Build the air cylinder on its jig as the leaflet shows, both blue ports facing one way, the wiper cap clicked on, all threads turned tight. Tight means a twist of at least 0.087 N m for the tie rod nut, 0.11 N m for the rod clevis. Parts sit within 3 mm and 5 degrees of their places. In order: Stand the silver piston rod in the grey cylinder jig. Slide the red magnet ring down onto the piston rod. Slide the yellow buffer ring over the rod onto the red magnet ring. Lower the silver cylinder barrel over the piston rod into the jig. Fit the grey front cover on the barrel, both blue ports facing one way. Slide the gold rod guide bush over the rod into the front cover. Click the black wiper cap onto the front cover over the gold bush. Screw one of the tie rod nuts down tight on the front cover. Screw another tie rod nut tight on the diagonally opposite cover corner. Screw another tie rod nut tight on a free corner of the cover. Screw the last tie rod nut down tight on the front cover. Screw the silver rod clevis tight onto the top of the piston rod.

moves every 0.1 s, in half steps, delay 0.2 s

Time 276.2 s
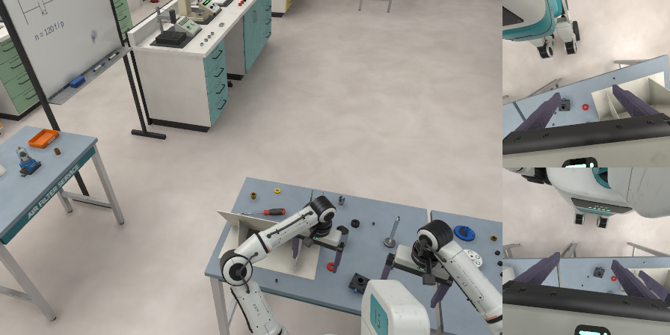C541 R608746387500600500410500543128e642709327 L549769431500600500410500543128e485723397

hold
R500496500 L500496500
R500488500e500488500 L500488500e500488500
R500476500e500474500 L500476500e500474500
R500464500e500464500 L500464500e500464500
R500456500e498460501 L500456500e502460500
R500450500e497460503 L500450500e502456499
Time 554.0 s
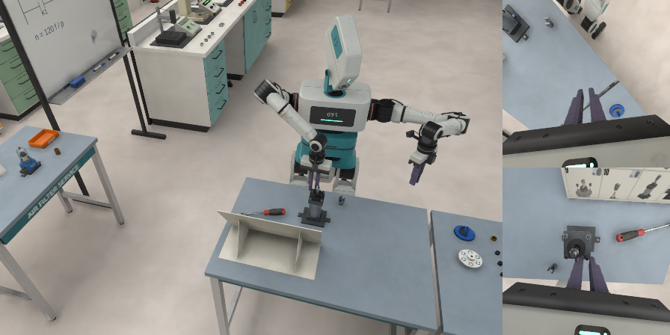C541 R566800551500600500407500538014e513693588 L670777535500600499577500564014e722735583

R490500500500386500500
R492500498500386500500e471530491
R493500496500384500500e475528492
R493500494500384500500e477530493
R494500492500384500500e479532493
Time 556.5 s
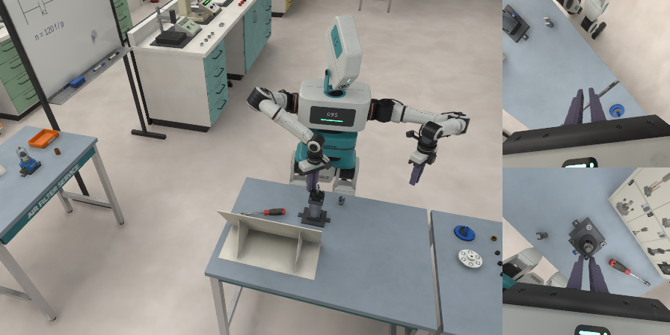C541 R563800551500600500415500448014e505700586 L670777535500600499577500564014e722735583

R496500493500392500486
R497500495500434500500
R500502498500486500500
R503502503500546500500e512484503
R504502507500594500500
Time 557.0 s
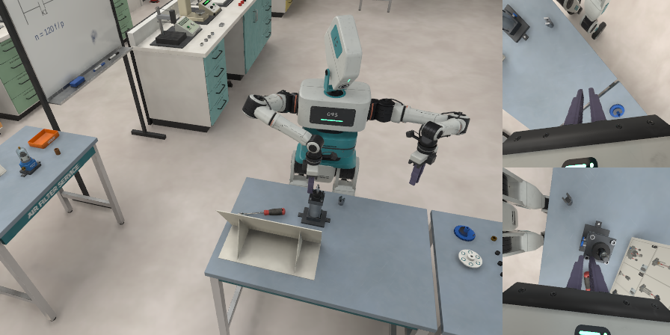C541 R562800550500600500482500402010e500707584 L669777535500600499577500564014e722735583

R506502508500614500500
R509502504500618500500e525468506
R510502502500618500500e529464507
R510502500500618500500e531466507
R509502498498618500500
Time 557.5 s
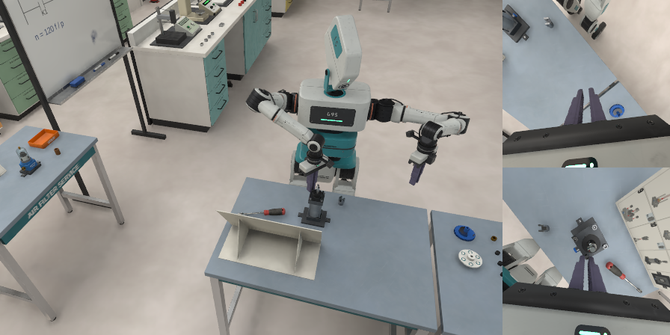C541 R563800552500600501407500464009e506699586 L670777535500600499577500564014e722735583

R507502496498610500510
R503502495500568502505
R499502496500524502500
hold
R500498500
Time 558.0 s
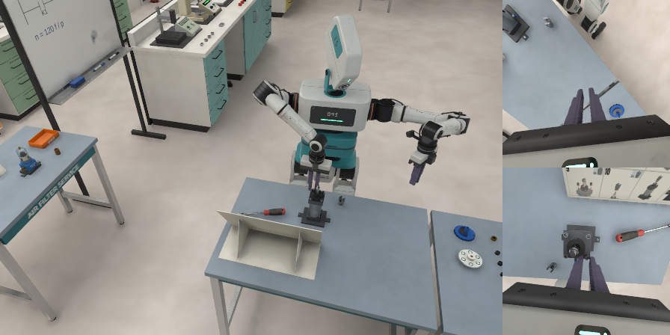C541 R565800551500600501407499537019e512694587 L670777535500600499577500564014e722735583

hold
hold
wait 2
R498500501500450500500
R494500501500400500500
R490502500500386500500e467532492
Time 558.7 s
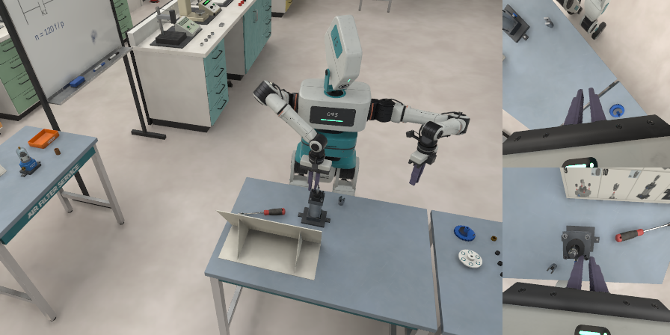C541 R565800551499600500407499538014e512693587 L670777535500600499577500564014e722735583

R492500498500384500500e470528495
R495500497500384500500e475530494
R493500494502384500500
R494500492502384500500
R497500493500392498486e485524494
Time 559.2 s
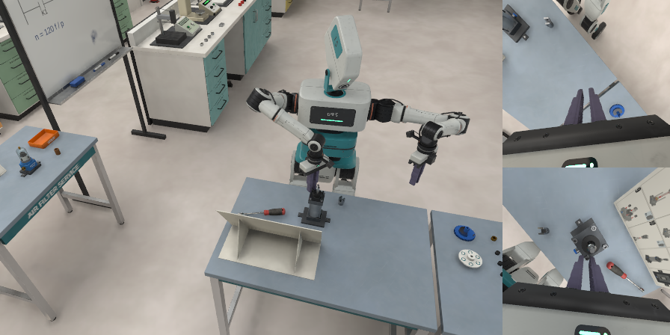C541 R563800551500600500421500439014e504702585 L670777535500600499577500564014e722735583

R499502496500434498500
R500500500500486500500
R501500504500548500500
R504500509500594500500
R506500508500612500500
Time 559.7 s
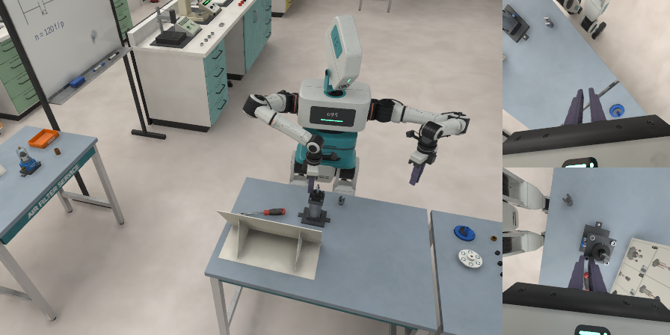C541 R562800550500600500481500402010e501707584 L670777535500600499577500564014e722735583

R506500508502616500500e525466506
R509500506502616500500
R509500504500616500500
R510500502500616500500
R510500500500608500510e537468509
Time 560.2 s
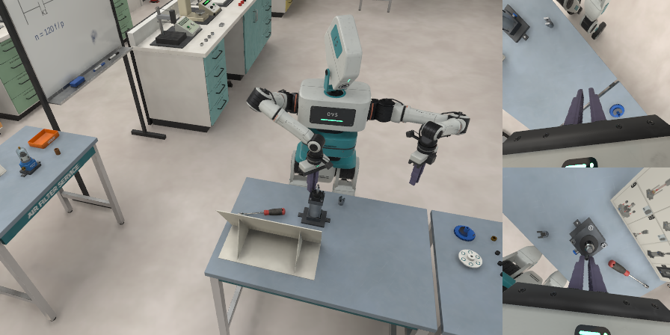C541 R564800551500600500406500465010e506699586 L670777535500600499577500564014e722735583

R506500501500566500504
R502500500500514500500
R496500499500454500500
R492500500500406500500
R490500500500386500500
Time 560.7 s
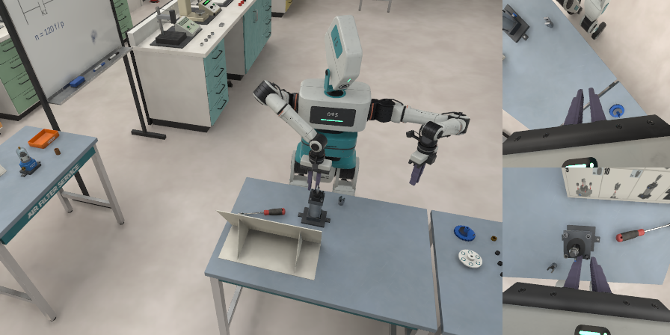C541 R565800552500600500407500536020e512694587 L670777535500600499577500564014e722735583

R490500498500384500500
R493500496500384500500e477528493
R493500494500384500500e481526494
R494500492500384500500e483528494
R496500491500392500486
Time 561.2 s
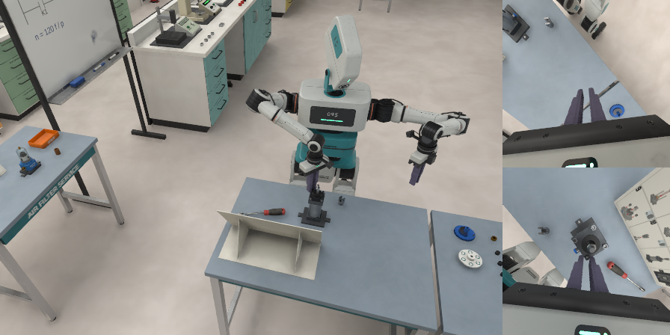C541 R563800551500600500421500439014e504702585 L669777535500600499577500564014e722735583

R499500494500434500500
R500500500500486500500
R501500504500546500500
R503500507500594500500
R506500508500614500500e521468507
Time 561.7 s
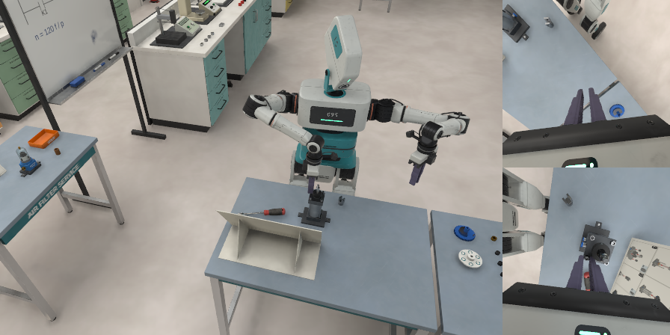C541 R562800550500600500481500402013e501707584 L670777535500600499577500564014e722735583

R506500508500616500500e527464508
R509502506500616500500e527466506
R509502504500616500500e530470505
R510502502500616500500e534470506
R510502500502608500510e534472506
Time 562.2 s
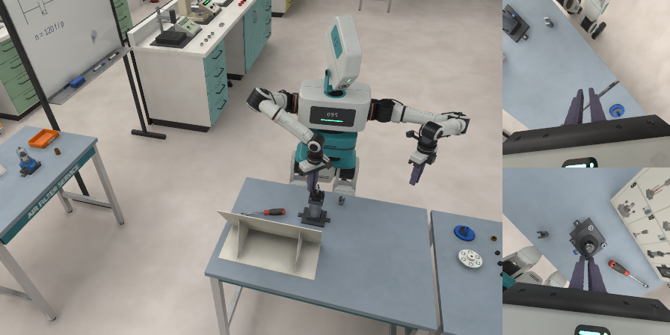C541 R564800551500600500406500465009e506700586 L670777535500600499577500564014e722735583

R506500501502566500505
hold
R501500502500502500500
hold
R500500498
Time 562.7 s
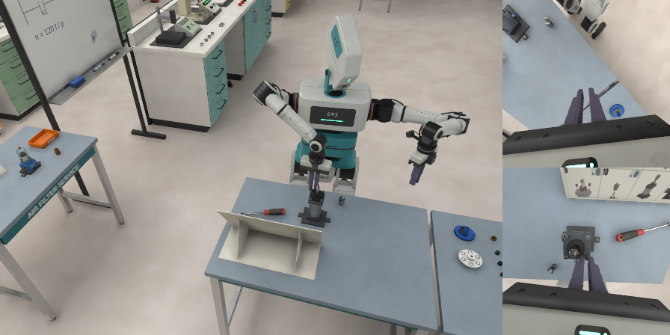C541 R565800551500600501408500538014e512694587 L670777535500600499577500564014e722735583

hold
hold
hold
R496500501500450500500
R492500500500400500500
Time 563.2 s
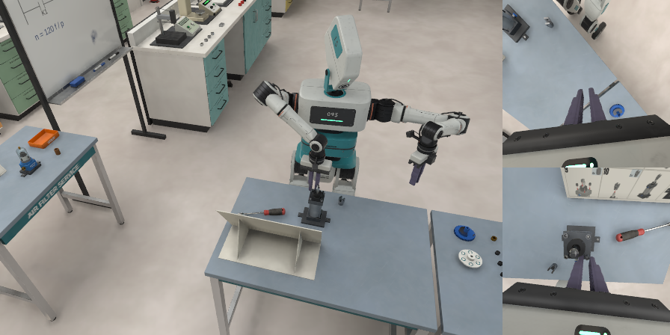C541 R566800551500600500407500538014e512694587 L670777535500600499577500564014e722735583

R490500500500386500500
R490500498500384500500
R491500494500384500500e475528494
R494500492500384500500e481526496
R496500493500384500500e481530494
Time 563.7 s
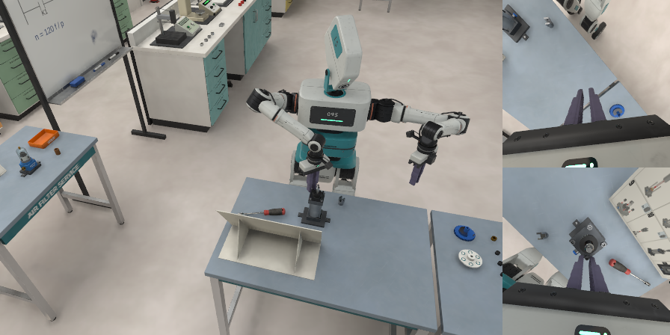C541 R563800551500600500415500448014e505701585 L670777535500600499577500564014e722735583

R496500493500392500486
R497500495500434500500
R500500500500486500500
R501500502500546500500e509484504
R503500505500594500500
